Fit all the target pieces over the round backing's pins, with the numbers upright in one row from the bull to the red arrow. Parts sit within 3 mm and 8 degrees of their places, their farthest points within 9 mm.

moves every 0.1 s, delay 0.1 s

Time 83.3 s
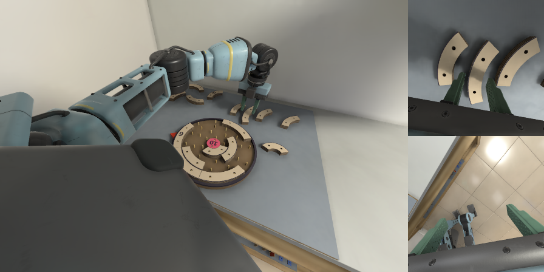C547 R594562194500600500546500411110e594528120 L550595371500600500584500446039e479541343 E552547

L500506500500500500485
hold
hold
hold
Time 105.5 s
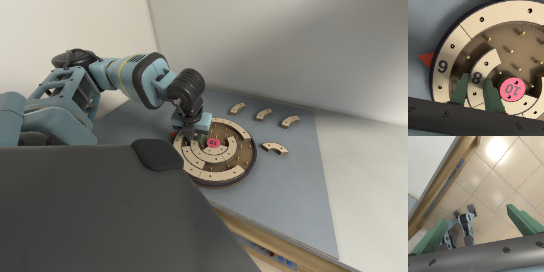C547 R594561194500600500546500411110e594528120 L493594327503599515597500477027e418541343 E552547

hold
L500504500
L500500500499500500504
hold
L500499500
hold
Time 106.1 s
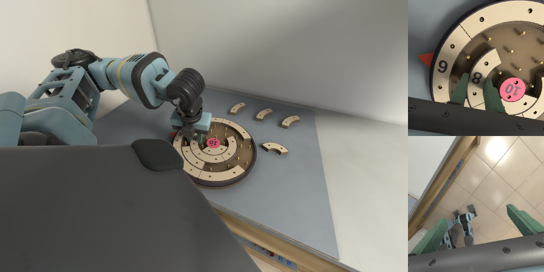C547 R594561194499600500546500411110e594528120 L493594327503599515597500477027e418540343 E552547

hold
hold
L500499500
L500493500
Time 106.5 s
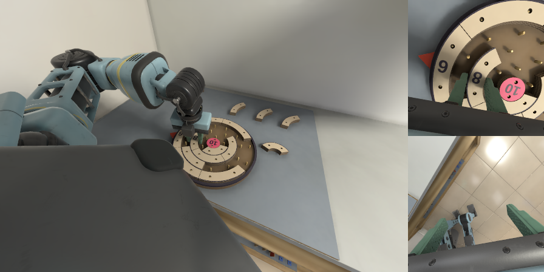C547 R594561194500600500546500411110e594528120 L493594327503599515597500477031e418540343 E552547

L500487500
L500485501
L499487504500501500508
L495492515499503501500
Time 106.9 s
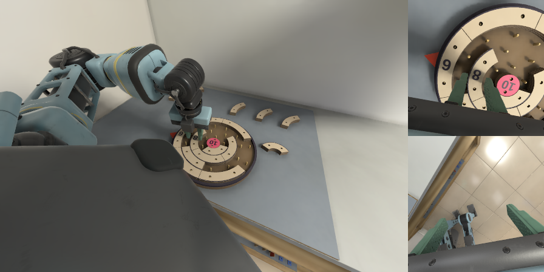C547 R594561194500600500546500411110e594528120 L493589327504599515597500476033e418539343 E552547

L491497527499505501500
L487500539498507501500
L484500548498509502500
L483500552498510502500
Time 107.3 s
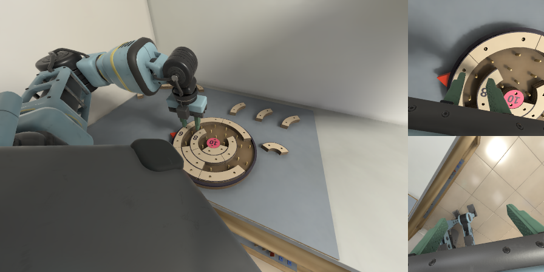C547 R594561194500600500546500411110e594528120 L488587340503599512595501468039e412540340 E552547

L483501552498510502500
L483500551499510501500
L482500551499510501500
L482500552498510502500
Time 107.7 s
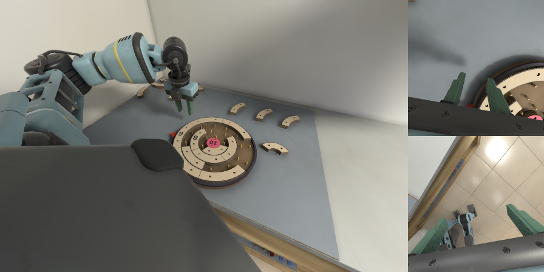C547 R594561194500600500546500411110e594528120 L481587363503600508589501454039e406541337 E552547

L483500552498510502500
L484500552499510501500
L484500551499510501500e515496508
Re501502501 L483501552499510501500e520496511
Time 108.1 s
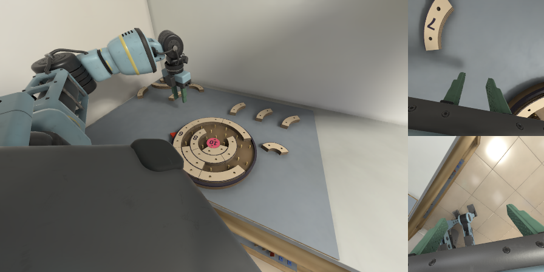C547 R594561194500600500546500411110e594528120 L473588385502600504581501441039e409541339 E552547

L483501552499510501500e524495513
L485502548499509501500
L488501542499508501500
L492502528499506501500
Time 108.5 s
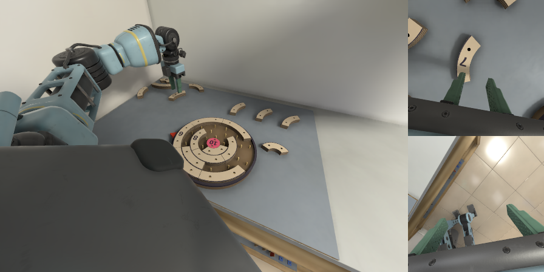C547 R594561194500600500546500411110e594529120 L466588407501600500572499431039e419539343 E552547

L496501515500503501500
hold
hold
hold
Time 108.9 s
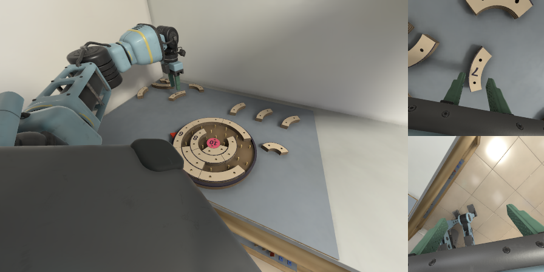C547 R594561194500600500546500411110e594528120 L464589412500600500569499428039e427539346 E552547

hold
L500504501
L500509502
L500512501500501500500
L500514500
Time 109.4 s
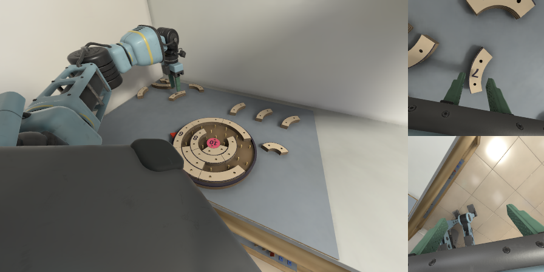C547 R594561194500600500546500411110e594529120 L464590413500600500569500428039e427540346 E552547

L500516500
L500517500
L500512500
L500506500
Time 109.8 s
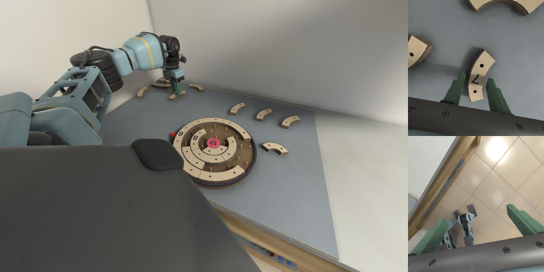C547 R594561194500600500546500411110e594528120 L464597413500600500569500427039e427542346 E552547

hold
hold
L500500500500500500486
hold
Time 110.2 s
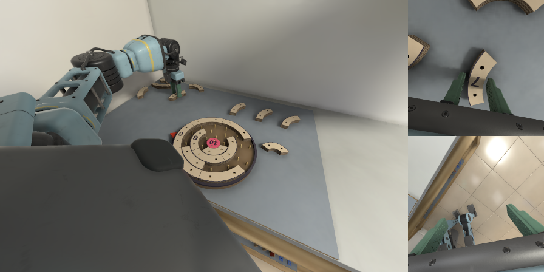C547 R594561194500600500546500411110e594528120 L464599413500600500569500427039e427542346 E552547

hold
hold
L500499500
L500493500500500500497
L500484500
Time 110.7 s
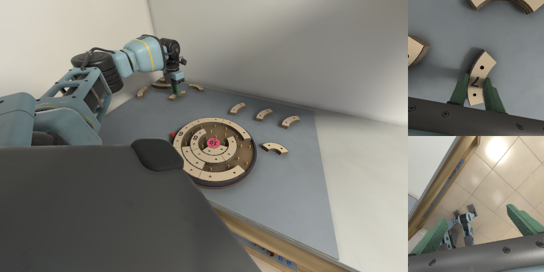C547 R594561194500600500546500411110e594529120 L464599413500600500569500427028e427542346 E552547

L500474500
L500469499
L502478493500499500500
L504491485500497500500
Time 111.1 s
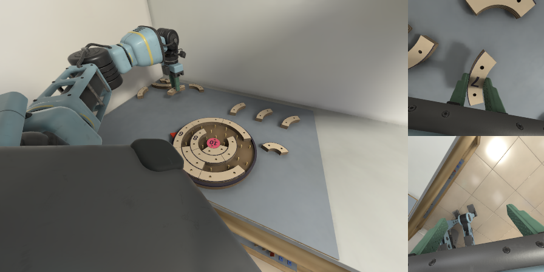C547 R594561194500600500546500411110e594528120 L464589413500600500569500427028e427539346 E552547

L507498472500495500500
L511500459499494500500
L513500451499493500500
L515500448500492500500
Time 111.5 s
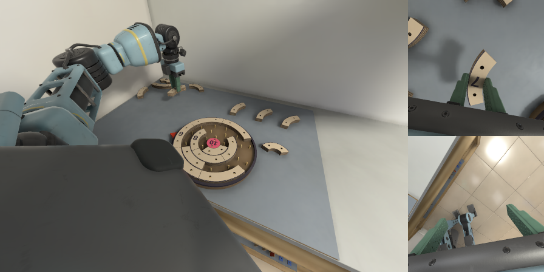C547 R594561194500600500546500411110e594529120 L467586401500600500573500432028e418540343 E552547

L515501447500491500500
L515501446499491500500
L515500446499491500500
L515500446499492500500
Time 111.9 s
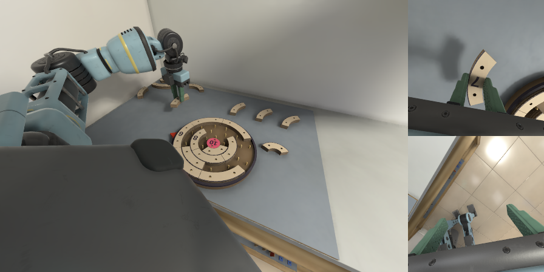C547 R594561194500600500546500411110e594528120 L473586378500600501581501442028e409541338 E552547

L514500446499492499500
L514501446499491499500
L515501447498491500500
L515502448498492500500
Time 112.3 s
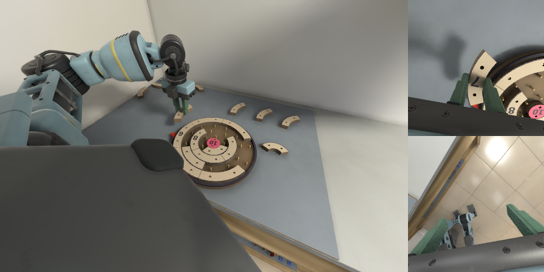C547 R594561194500600500546500411110e594529120 L479586355500600501588500453028e405541337 E552547

L514504452499493500500
L511505458499494500500
Re499500500 L508504473499496500500e508496504
L505502486
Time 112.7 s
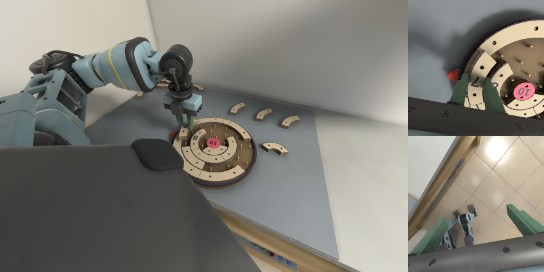C547 R594561194500600500546500411110e594529120 L485588335500600500593500463028e409541339 E552547

L502501495500499500500
hold
L500500500
hold
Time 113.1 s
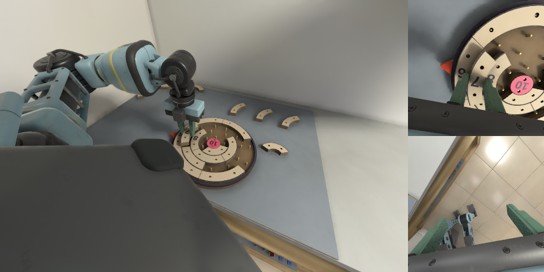C547 R595562194500600500546500411110e594529120 L486589331500600500594500465028e410540339 E552547

hold
L500501500
L501503500
L501505500
L500506500
L500508500
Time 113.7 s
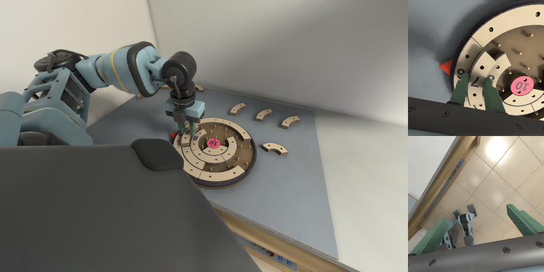C547 R595562194500600500546500411110e594529120 L486590331500600500594500465028e411541339 E552547

L500509500
L500509500
L500509500
L500508500
